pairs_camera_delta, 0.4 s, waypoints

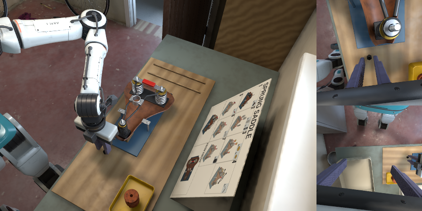R -395 143 479, -2 58 81, 61 -64 47, 128. L -193 150 890, -2 58 81, 89 38 -25, 26. Base. Camera 870, 2 -58 -81

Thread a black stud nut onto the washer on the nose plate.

R: position x=+0 y=+0 z=+1 | L: position x=+0 y=+14 z=+21 rotation rx=-0.1 ry=+0.1 rz=-0.1 | base forward=+0 left=+0 turn_left=+0.0
